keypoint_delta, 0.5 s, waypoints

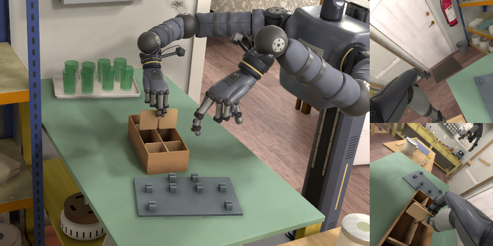R -5 825 1635, 2 100 -7, 31 -8 -95, 0, tips 15 40 124, 24 54 125, 6 53 125, -10 42 56, -22 41 51. L 134 618 1189, 0 100 0, 86 0 51, 96, tips 15 12 123, 23 -106 124, 6 -106 125, -10 -40 67, -22 -39 60. Base. Camera 1771, 4 46 89, 100 -9 0

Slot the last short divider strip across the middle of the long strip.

R500518501499500504502500495t502516494i498492497m499493497r500500501l501499501 L500499501t500500500i500500500r500500500l500500501 B500500501
